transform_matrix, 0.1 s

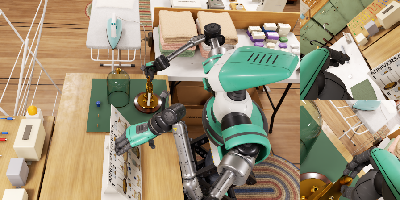R 339 -434 184, -1 0 -100, 36 -93 0, 19, tips 15 30 125, 24 63 126, 6 65 125, -10 40 66, -22 39 60. L 436 240 492, 0 0 -100, -100 0 0, 96, tips 15 12 123, 21 -106 124, 4 -106 125, -13 -107 122, -28 -104 102. Base. Camera 473 801 1336, -8 -67 -73, -100 4 7
right matrix: 0.932 0.363 -0.008 0.339 0.363 -0.932 -0.002 -0.434 -0.008 -0.001 -1.000 0.184; gripper: 0.019; thumb: 0.015 0.030 0.125; index: 0.024 0.063 0.126; middle: 0.006 0.065 0.125; ring: -0.010 0.040 0.066; little: -0.022 0.039 0.060
left matrix: 0.000 -1.000 0.003 0.436 -1.000 0.000 -0.002 0.240 0.002 -0.003 -1.000 0.492; gripper: 0.096; thumb: 0.015 0.012 0.123; index: 0.021 -0.106 0.124; middle: 0.004 -0.106 0.125; ring: -0.013 -0.107 0.122; little: -0.028 -0.104 0.102
base: 0.000 0.000 0.000

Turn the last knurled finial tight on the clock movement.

right matrix: 0.892 0.451 -0.008 0.339 0.451 -0.892 -0.004 -0.434 -0.009 0.000 -1.000 0.184; gripper: 0.011; thumb: 0.015 0.033 0.125; index: 0.024 0.057 0.126; middle: 0.006 0.060 0.125; ring: -0.009 0.040 0.066
